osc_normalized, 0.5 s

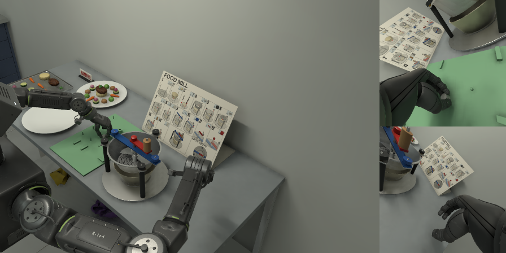R 514 -361 187, 0 1 -100, 90 43 0, 30, tips 12 18 105, 20 60 106, 6 60 106, -8 34 55, -18 33 50. L 579 238 26, 0 1 -100, -71 71 0, 9, tips 13 -26 104, 20 -45 105, 6 -49 105, -8 -34 53, -18 -33 48. Base. Camera -152 -850 1063, 62 50 -60, 66 -75 5

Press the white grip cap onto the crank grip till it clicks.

[0.000, 0.000, 0.000, 0.000, 0.000, 0.000, 0.25, 0.000, 0.000, 0.000, 0.000, 0.000, 0.000, 0.000, 0.000, 0.000, 0.000, 0.000, 0.000, 0.000, 0.000, 0.000, -0.043, -0.289, 0.573, 0.002, 0.009, 0.007, 1.00, 0.001, -0.021, -0.004, -0.004, 0.009, -0.001, -0.004, 0.017, -0.004, 0.000, 0.001, -0.014, 0.004, -0.007, -0.014, 0.000, 0.000, 0.000]
